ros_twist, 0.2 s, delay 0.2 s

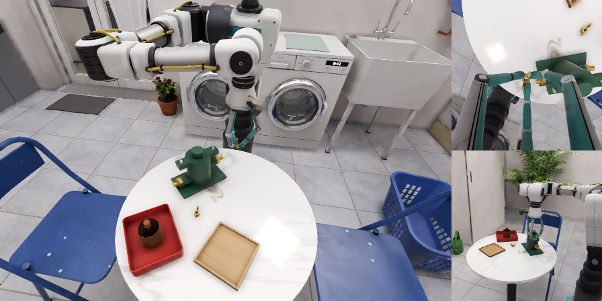R 371 62 147, 0 1 -100, 18 -98 0, 11, tips 0 -11 199, 8 6 199, -12 8 200. Camera 911 157 594, -73 -18 -65, -27 96 4

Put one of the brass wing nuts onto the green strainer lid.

twist: {linear: {x: 0.004, y: -0.123, z: -0.035}, angular: {x: 0.03, y: 0.03, z: -0.11}}
gripper: {position: 0.000}
thumb: {thumb_x: 0.000, thumb_y: 0.000, thumb_z: 0.000}
index: {index_x: 0.000, index_y: 0.000, index_z: 0.000}
middle: {middle_x: 0.000, middle_y: 0.000, middle_z: 0.000}
